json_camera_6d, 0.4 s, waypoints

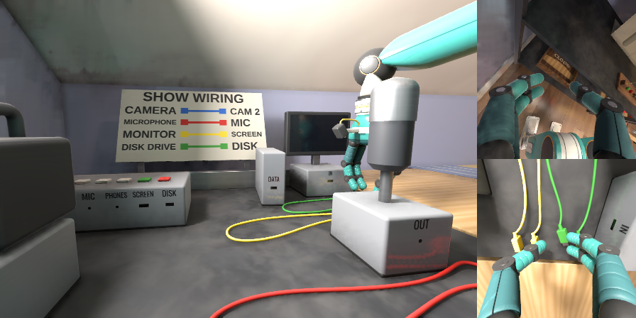R 270 56 451, 3 99 14, -27 -13 96, 31, tips 0 -24 145, 12 23 147, -12 24 147. L -273 391 10, -7 62 78, 73 -50 46, 40, tips 0 29 145, 12 -28 146, -12 -28 146. Base. Camera 937, 0 -99 -12
{"right": {"position": [0.270, 0.056, 0.451], "rotation": [-0.963, 0.069, -0.259, -0.266, -0.129, 0.955], "gripper": 0.031, "thumb": [0.000, -0.024, 0.145], "index": [0.012, 0.023, 0.147], "middle": [-0.012, 0.024, 0.147]}, "left": {"position": [-0.273, 0.391, 0.010], "rotation": [-0.676, -0.603, 0.423, 0.734, -0.497, 0.464], "gripper": 0.040, "thumb": [0.000, 0.029, 0.145], "index": [0.012, -0.028, 0.146], "middle": [-0.012, -0.028, 0.146]}, "base": [0.000, 0.000, 0.000]}

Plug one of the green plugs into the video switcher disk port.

{"right": {"position": [0.255, 0.071, 0.455], "rotation": [-0.862, 0.062, -0.503, -0.503, -0.233, 0.832], "gripper": 0.016, "thumb": [0.000, -0.015, 0.143], "index": [0.012, 0.015, 0.144], "middle": [-0.012, 0.016, 0.144]}, "left": {"position": [-0.273, 0.391, 0.010], "rotation": [-0.676, -0.603, 0.423, 0.733, -0.497, 0.464], "gripper": 0.040, "thumb": [0.000, 0.029, 0.145], "index": [0.012, -0.027, 0.146], "middle": [-0.012, -0.028, 0.147]}, "base": [0.000, 0.000, 0.000]}
